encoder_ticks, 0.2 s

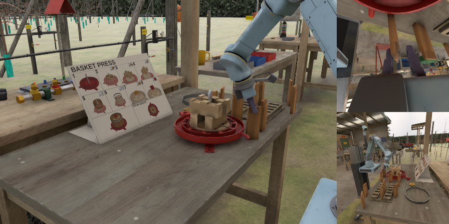R joints 39 39 11 100 -53 67 -60, 448 -315 919, -32 -24 -92, 59 -81 1, 27. Torso joints 505. Base. Camera 93 671 1256, 56 -76 -32, -81 -59 -1
2489,2488,2179,3190,1443,2815,1362,27,505,0,0,2048

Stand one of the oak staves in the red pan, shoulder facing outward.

2489,2488,2179,3190,1443,2815,1362,0,505,0,0,2048
